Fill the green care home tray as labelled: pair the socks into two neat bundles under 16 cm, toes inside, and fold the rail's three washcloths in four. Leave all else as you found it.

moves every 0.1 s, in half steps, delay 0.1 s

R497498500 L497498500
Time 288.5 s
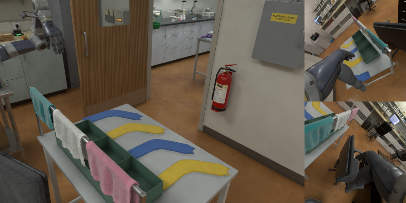C527 R316613462500600500569500428096t515488623i521606624m504606625r487607622l472604602e236569431 L364583551500600500431500572096t515512623i521394624m504394625r487393622l472396602e317587614

R497494500 L497494500
R497482500e502484501 L496482499e501484498
R496466499e500468500 L496466499e500468500
R496454499e502458501 L494452501e501456498
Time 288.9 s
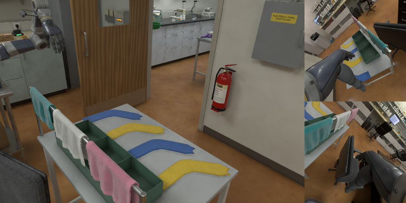C527 R316610462500600500569500428096t515488623i521606624m504606625r487607622l472604602e236568431 L364580551499600500431500572096t515512623i521394624m504394625r487393622l472396602e317586614

R494448501e502456501 L494446501e502452497
R496450502e502456501 L496450499e502454497
R497454500e502458501 L497456500e501458498
R498460499e502460501 L497460500e501462498
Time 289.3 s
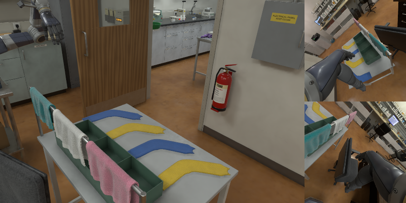C527 R316600462500600500569500428096t515488623i521606624m504606625r487607622l472604602e236558432 L364569551500600500431500572096t515512623i521394624m504394625r487393622l472396602e317576613

R497462500e502462501 L497460500e501462498
R497462500e502464501 L497460500e501462498
R496462499e503464500 L496462499e501464498
R496468499e502466497 L494468501e500468503
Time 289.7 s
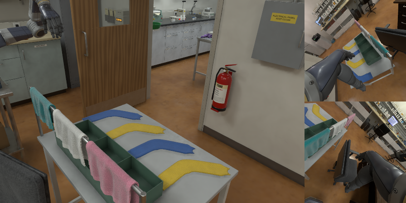C527 R316590462500600500569500428096t515488623i521606624m504606625r487607622l472604602e236547432 L364560551499600500431500572096t515512623i521394624m504394625r487393622l472396602e317565613

R496482499e502476497 L494482501e498480503
L497494500
hold
hold
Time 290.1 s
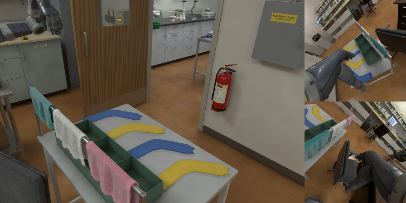C527 R316588462500600500569500428096t515488623i521606624m504606625r487607622l472604602e236544431 L364558551499600500431500572096t515512623i521394624m504394625r487393622l472396602e316562614

hold
hold
R496498502 Le510510493
R496498502 Le528524479
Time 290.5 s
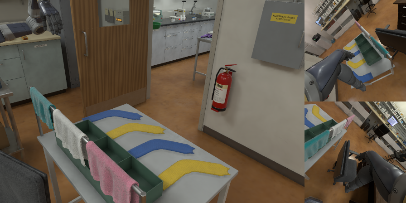C527 R316588462500600500569500428096t515488623i521606624m504606625r487607622l472604602e236544431 L364558551500600500431500572096t515512623i521394624m504394625r487393622l472396602e317563613

Le537534470
Le530526473
hold
hold
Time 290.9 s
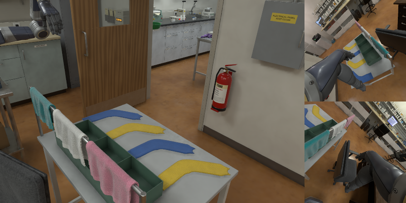C527 R316588462500600500569500428096t515488623i521606624m504606625r487607622l472604602e236545431 L364558551499600500431500572096t515512623i521394624m504394625r487393622l472396602e322568609

hold
hold
hold
hold
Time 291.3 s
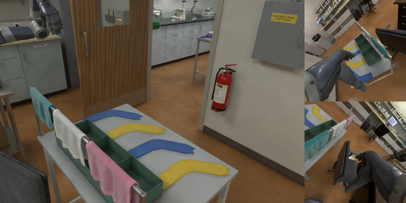C527 R316588462500600500569500428096t515488623i521606624m504606625r487607622l472604602e236545431 L364558551500600500431500572096t515512623i521394624m504394625r487393622l472396602e323568609

Re509520494
Re517542490
Re520550493
Re515538496
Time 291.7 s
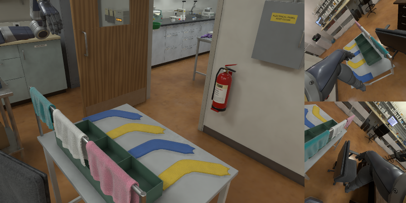C527 R316588462500600500569500428096t515488623i521606624m504606625r487607622l472604602e238549430 L364558551500600500431500572096t515512623i521394624m504394625r487393622l472396602e323568609

Le508508493
hold
hold
hold
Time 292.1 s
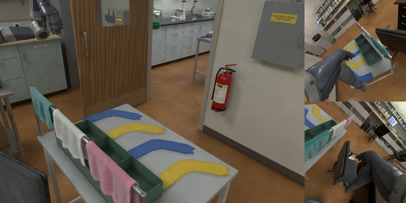C527 R316588462500600500569500428096t515488623i521606624m504606625r487607622l472604602e240553430 L364558551500600500431500572096t515512623i521394624m504394625r487393622l472396602e324569608

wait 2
B500503500
B500507500
B500511500
B500515500
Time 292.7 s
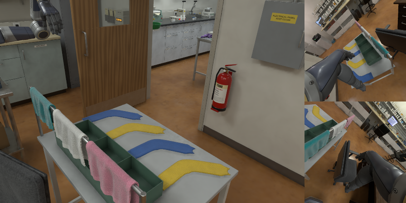C527 R316588462500600500569500428096t515488623i521606624m504606625r487607622l472604602e241553431 L365558552500600500431500572096t515512623i521394624m504394625r487393622l472396602e325569609

B500519500
B500522500
B500526500
B500529500
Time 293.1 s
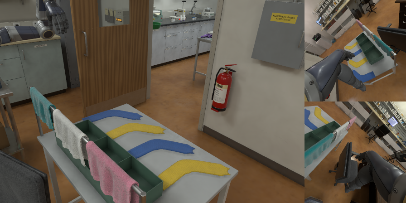C527 R323588468500600500569500428096t515488623i521606624m504606625r487607622l472604602e246553436 L371558558500600500431500572096t515512623i521394624m504394625r487393622l472396602e330569615

B500532500
B500536500
B500539500
B500542500
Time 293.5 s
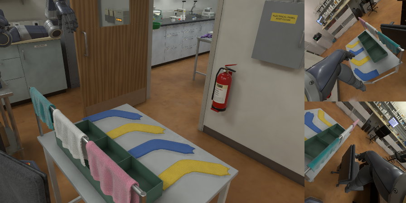C527 R334588479500600500569500428096t515488623i521606624m504606625r487607622l472604602e260553449 L382558569500600500431500572096t515512623i521394624m504394625r487393622l472396602e343569627

B500545500
B500548500
B500550500
B500552500
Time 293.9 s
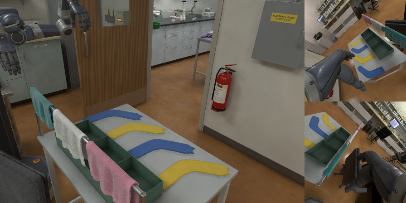C527 R347588491500600500569500428096t515488623i521606624m504606625r487607622l472604602e271553459 L395558581500600500431500572096t515512623i521394624m504394625r487393622l472396602e354569638

B500554500
B500556500
B500558500
B500559500
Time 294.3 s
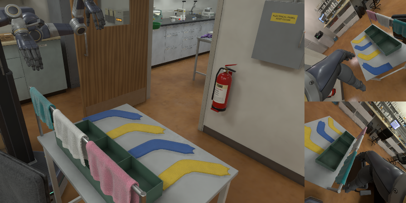C527 R364588508500600500569500428096t515488623i521606624m504606625r487607622l472604602e288553476 L412558597500600500431500572096t515512623i521394624m504394625r487393622l472396602e371569654

B500561500
B500562500
B500563500
B500563500
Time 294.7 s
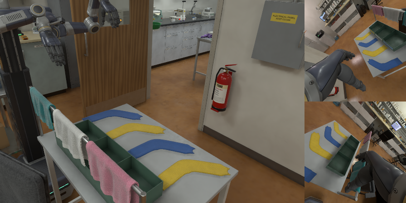C527 R385588529500600500569500428096t515488623i521606624m504606625r487607622l472604602e312553499 L434558618500600500431500572096t515512623i521394624m504394625r487393622l472396602e396569677

B500564500
B500564500
B500564500
B500563500
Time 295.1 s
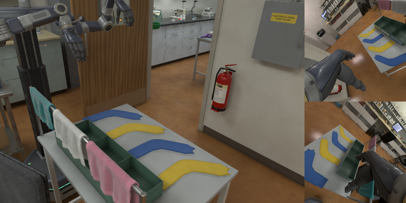C527 R403588545500600500569500428096t515488623i521606624m504606625r487607622l472604602e327553513 L451558635500600500431500572096t515512623i521394624m504394625r487393622l472396602e411569692

B500563500
B500562500
B500561499
B500560499
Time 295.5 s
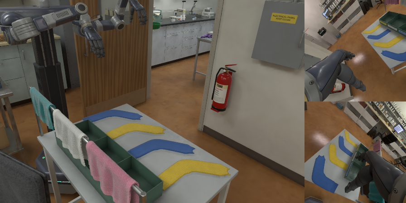C527 R423588565500600500569500428096t515488623i521606624m504606625r487607622l472604602e347553532 L472558654500600500431500572096t515512623i521394624m504394625r487393622l472396602e431569711

B500558500
B500557500
B500555500
B500553500
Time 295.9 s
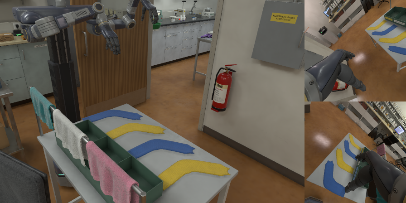C527 R442588582500600500569500428096t515488623i521606624m504606625r487607622l472604602e365553550 L490558672499600500431500572096t515512623i521394624m504394625r487393622l472396602e450569728

B500550500
B500548500
B500545500
B500543500
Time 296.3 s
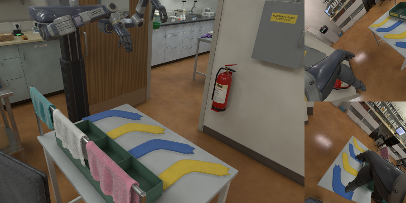C527 R458588598500600500569500428096t515488623i521606624m504606625r487607622l472604602e381553565 L506558687499600500431500572096t515512623i521394624m504394625r487393622l472396602e466569744

B500540500
B500537500
B500533500
B500530500
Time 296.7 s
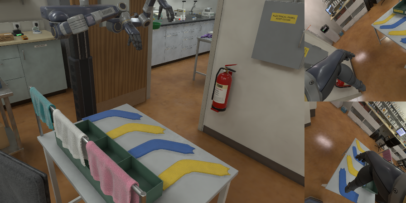C527 R471588610500600500569500428096t515488623i521606624m504606625r487607622l472604602e394553578 L519558699499600500431500572096t515512623i521394624m504394625r487393622l472396602e479569756

B500526500
B500523500
B500519500
B500516500
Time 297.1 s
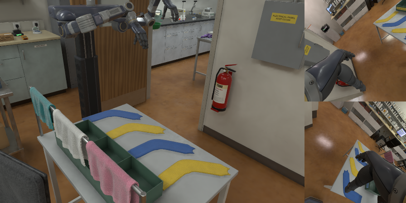C527 R479588618500600500569500428096t515488623i521606624m504606625r487607622l472604602e403553586 L528558707499600500431500572096t515512623i521394624m504394625r487393622l472396602e487569764

B500512500
B500508500
B500504500
B500502498
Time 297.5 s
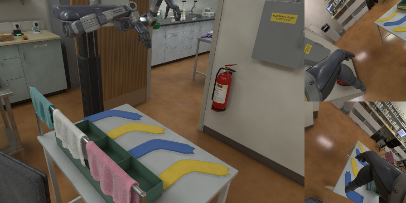C527 R483588622499600500569500428096t515488623i521606624m504606625r487607622l472604602e407553590 L532558711499600500431500572096t515512623i521394624m504394625r487393622l472396602e491569768

B500504494
B500509487
B500514480
B501519474
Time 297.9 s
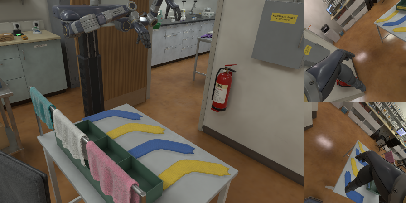C527 R483588621500600500568500426096t515488623i521606624m504606625r487607622l472604602e406553591 L533557709500600500432500574096t515512623i521394624m504394625r487393622l472396602e494569767

B501524468
B501528461
B501532454
B502535449
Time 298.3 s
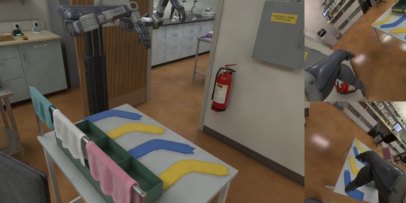C527 R483588619500600500560500420096t515488623i521606624m504606625r487607622l472604602e404553596 L542558702499600500440500580096t515512623i521394624m504394625r487393622l472396602e508569763

B502539444
B502543439
B503546435
B503549431
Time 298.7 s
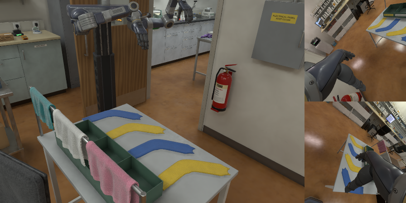C527 R482588614500600500546500411096t515488623i521606624m504606625r487607622l472604602e400553604 L553558686500600500454500589096t515512623i521394624m504394625r487393622l472396602e531569752

B503551427
B504553423
B505555421
B504557419
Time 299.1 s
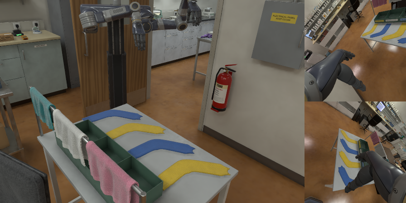C527 R479588608500600500525500403096t515488623i521606624m504606625r487607622l472604602e397553617 L565558663499600500475500597096t515512623i521394624m504394625r487393622l472396602e557569732

B504558417
B505559416
B505559416
B504558416
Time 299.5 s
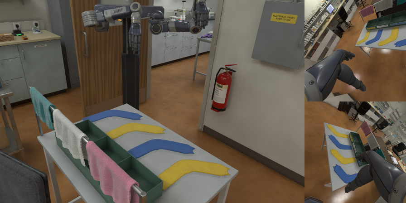C527 R475588602500600500500500400096t515488623i521606624m504606625r487607622l472604602e397553631 L571558634500600500500500600096t515512623i521394624m504394625r487393622l472396602e581569702

B504558417
B505558418
B505556419
B504554422
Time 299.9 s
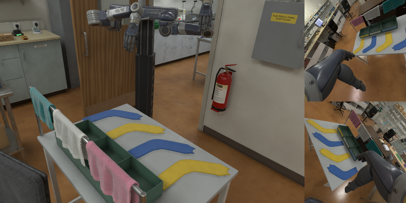C527 R468588597500600500472500404096t515488623i521606624m504606625r487607622l472604602e403553648 L570558600500600500528500596096t515512623i521394624m504394625r487393622l472396602e600569659

B503553425
B503551428
B503548431
B503545436
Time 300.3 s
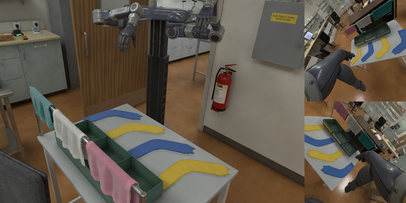C527 R463588594500600500453500412096t515488623i521606624m504606625r487607622l472604602e408553657 L563558577500600500547500589096t515512623i521394624m504394625r487393622l472396602e604569633

B502541441
B502538446
B502534451
B501530457
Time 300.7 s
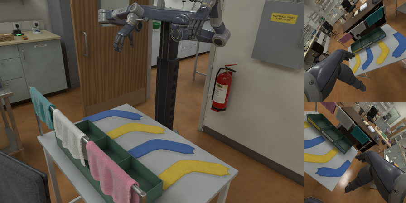C527 R457588593500600500438500422096t515488623i521606624m504606625r487607622l472604602e415553665 L553558558500600501562500579096t515512623i521394624m504394625r487393622l472396602e603569606

B501526463
B501522469
B500517475
B500512482
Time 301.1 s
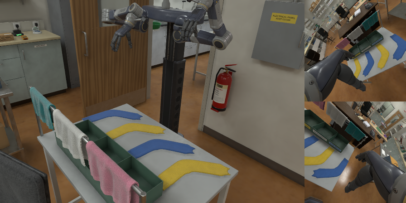C527 R454588593500600500429500429096t515488623i521606624m504606625r487607622l472604602e420553669 L544558547500600501571500571096t515512623i521394624m504394625r487393622l472396602e600569588

B500507489
B500504496
B501505500
B504510500
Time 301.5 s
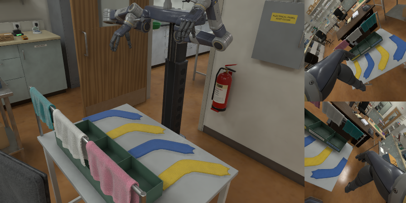C527 R453588593500600500427500432096t515488623i521606624m504606625r487607622l472604602e421553670 L541558543500600501573500568096t515512623i521394624m504394625r487393622l472396602e599569583

B507518500
B510527500
B513534500
B516540500
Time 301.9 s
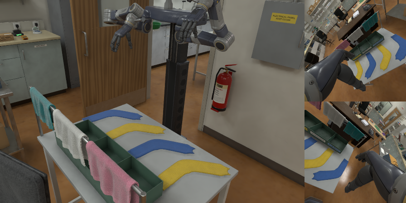C527 R455588587500600500427500432096t515488623i521606624m504606625r487607622l472604602e425553663 L544557537500600500573500568096t515512623i521394624m504394625r487393622l472396602e602569576

B518545500
B519550500
B520553500
B521556500
